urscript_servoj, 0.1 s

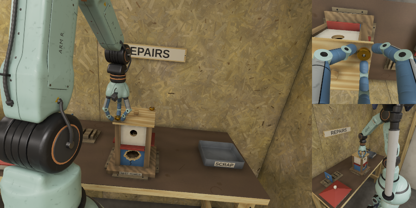R joints 13 3 127 2 44 -79, 334 -76 271, 0 0 -100, 43 90 0, 32, tips 0 -24 147, 21 12 147, -21 12 146. Torso joints 280. Base. Camera -339 -224 610, 93 -1 -37, 3 -100 9
servoj([0.2189, 0.0442, 2.2093, 0.0361, 0.7613, -1.3744])
rq_move(197)
set_thumb([0.000, -0.024, 0.147])
set_index([0.021, 0.012, 0.147])
set_middle([-0.021, 0.012, 0.146])
set_torso([0.280])
set_base([0.000, 0.000, 0.0000])

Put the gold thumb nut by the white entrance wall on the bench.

servoj([0.2200, 0.0450, 2.2083, 0.0386, 0.7630, -0.9465])
rq_move(196)
set_middle([-0.020, 0.012, 0.146])
